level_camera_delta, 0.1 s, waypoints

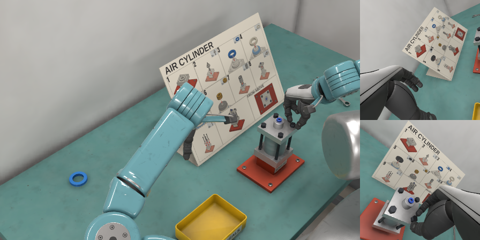R 299 835 949, 0 100 -1, -47 1 88, 7, tips 14 32 123, 15 63 125, 6 44 70. L 6 773 807, 0 100 0, 27 0 -96, 63, tips 15 -8 125, 21 -86 126, 4 -86 126. Base. Camera 1005, 0 66 75, 100 0 0

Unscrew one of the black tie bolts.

R499500500501613499502t501498501i500501501m500500503 L500500500499499500501t500500500i500500500m500501499 B500500500
